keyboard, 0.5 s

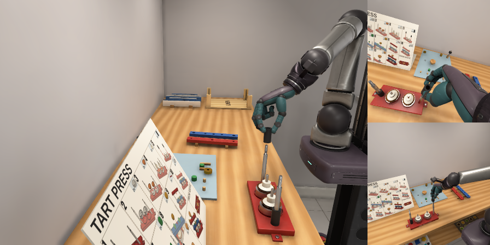R 251 282 768, -10 93 -36, -96 0 27, 13, tips 15 33 123, 23 61 125, 6 62 124, -10 43 56, -22 42 51. Base. Camera 488, 0 32 95, 100 0 0

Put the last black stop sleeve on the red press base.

> f12 s2 i3 j1 x13
